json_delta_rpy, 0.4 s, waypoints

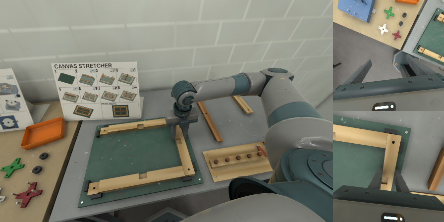R 426 -240 20, 0 0 -100, -26 -97 0, 39. L 340 433 302, 0 -1 -100, 28 -96 0, 128. Base. Head -25 46. Camera 127 -33 565, 63 -29 -72, -42 -91 0

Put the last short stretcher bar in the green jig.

{"right": {"position": {"x": -0.4, "y": 0.1, "z": -2.6}, "rotation": {"roll": -0.1, "pitch": 0.1, "yaw": 0.1}, "grip": 0.42}, "left": {"position": {"x": 0.2, "y": 0.0, "z": 0.1}}, "base": {"forward": 0.0, "left": -0.1, "turn_left": 0.0}}
